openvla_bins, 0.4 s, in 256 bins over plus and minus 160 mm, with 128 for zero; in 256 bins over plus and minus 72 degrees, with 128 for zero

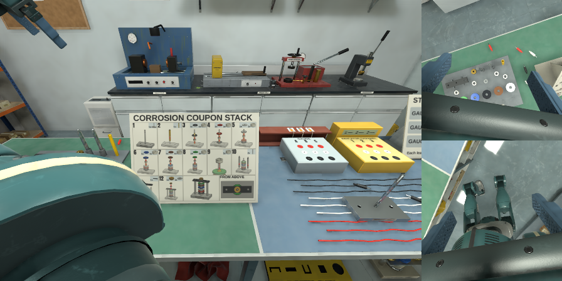R 292 12 74, 0 83 56, 72 39 -57, 110. L -450 -286 465, 6 38 92, 86 45 -24, 110. Base. Head 44 34. Camera 501, 0 -83 -56

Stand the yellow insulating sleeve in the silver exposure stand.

128 128 128 128 128 128 255 58 171 108 117 108 112 255 128 128 128 128 128
